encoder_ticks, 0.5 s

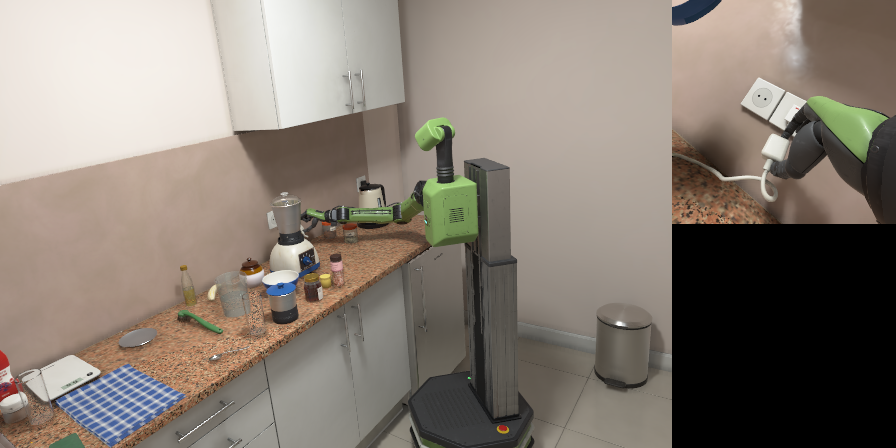R joints 10 60 85 -17 60, 619 -569 1007, 74 -24 -62, 58 -23 78, 26, tips 14 16 124, 16 69 125, 6 46 63, -10 43 56. Torso joints 647. Base. Camera 627 1810 1703, -7 -96 -29, -99 11 -11
2160,2730,3010,1857,2734,26,14,16,124,16,69,125,6,46,63,-10,43,56,647,0,0,2048

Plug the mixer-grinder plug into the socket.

2165,2724,3011,1854,2727,7,16,50,115,20,39,114,6,46,63,-10,43,56,647,4,0,1998
